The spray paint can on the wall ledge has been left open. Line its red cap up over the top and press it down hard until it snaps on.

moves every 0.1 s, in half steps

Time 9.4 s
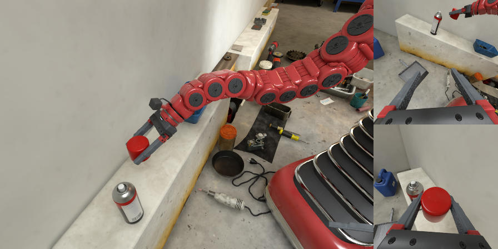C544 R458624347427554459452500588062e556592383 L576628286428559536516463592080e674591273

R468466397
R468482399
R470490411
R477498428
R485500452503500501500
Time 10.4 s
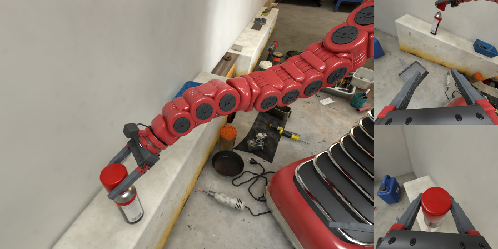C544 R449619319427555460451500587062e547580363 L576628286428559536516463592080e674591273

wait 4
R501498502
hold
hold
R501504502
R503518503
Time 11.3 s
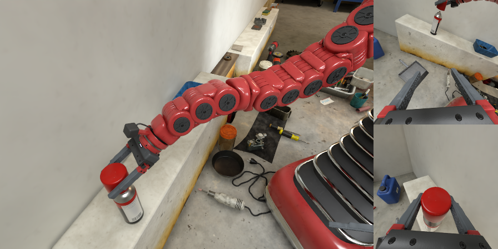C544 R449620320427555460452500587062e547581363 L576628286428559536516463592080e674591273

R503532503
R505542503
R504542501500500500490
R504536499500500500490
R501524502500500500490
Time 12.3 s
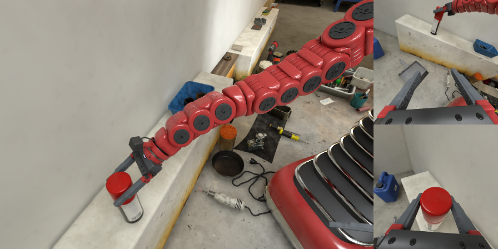C544 R449631320426554459452500587064e546583363 L576628286428559536516463592080e674591273

R503524501
R503528501
hold
R504530501
L498500501
hold
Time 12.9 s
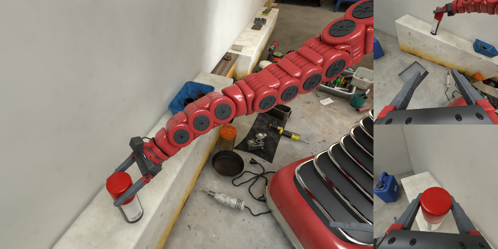C544 R449631320426554459452500587064e545582363 L577628286428559536516463592080e674591273

hold
hold
R502514499
R504500499
R502490499
R502484499
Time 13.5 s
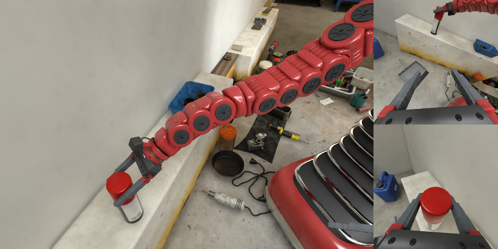C544 R449631320427555459451500587064e546583363 L576628286428559536516463592080e674591273

R503482501
hold
hold
hold
R503504501
R503508501500500500516
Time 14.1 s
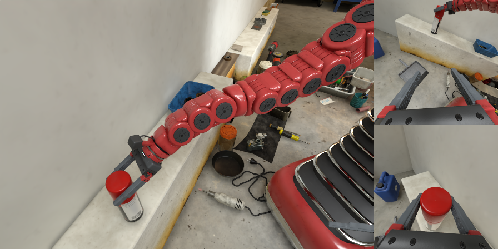C544 R449629320427555460451500587064e546583363 L576628286428559536516463592080e674591273

R503508501
R500500500
hold
R503498501
R516488510
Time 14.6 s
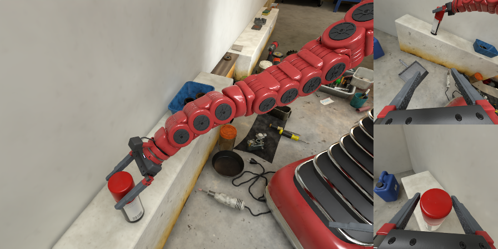C544 R449631320427555460451500587080e546583363 L576628286428559536516463592080e674591273

R533474519
R553458529
R566446536
R570446537
R568450535
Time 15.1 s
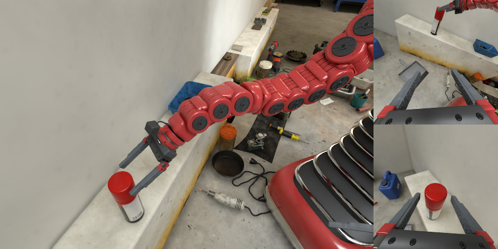C544 R461622326427555460452499588080e557591370 L576628286428559536516463592080e674591273

R558458530e545520523
R543464524e535512510
R526478517e523508501
R511486509
R503494503
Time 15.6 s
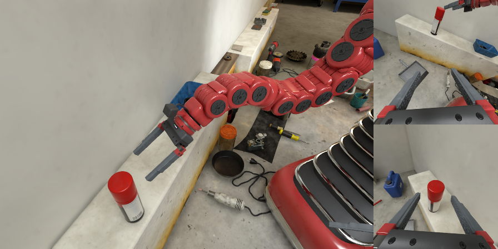C544 R470615331427555460452500587080e565594373 L576628286428559536516463592080e674591273

hold
hold
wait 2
R502500499
hold
hold
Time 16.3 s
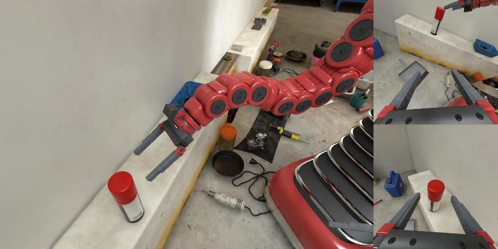C544 R470616331427555460451500587080e565594373 L576628286428559536516463592080e674591273

hold
hold
hold
hold
hold
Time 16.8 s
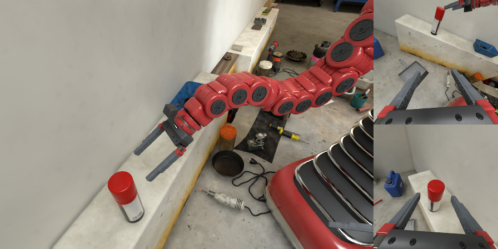C544 R470616331427555460451500587080e565594373 L576628286428559536516463592080e674591273

hold
hold
hold
hold
hold
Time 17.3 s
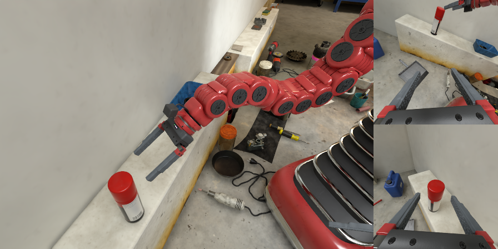C544 R470616331427555460451500587080e565594373 L576628286428559536516463592080e674591273

done
